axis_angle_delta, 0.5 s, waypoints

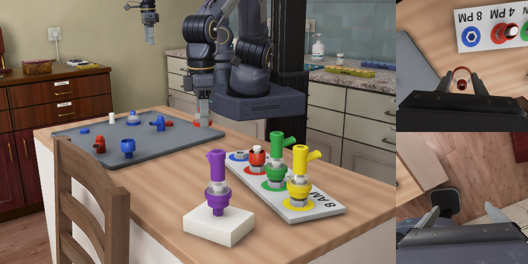R 351 -294 236, 0 0 -100, 0 -100 0, 110. L 353 594 118, 0 0 -100, 12 99 0, 47. Base. Camera 620 1621 421, -23 -93 -30, -97 25 -3

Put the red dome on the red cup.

right position: 0.0 0.0 0.0
left position: -8.7 11.2 -0.2; rotation: 0.01 0.00 1.00 26.4; gripper: 4.1
base: 0.0 0.0 0.0
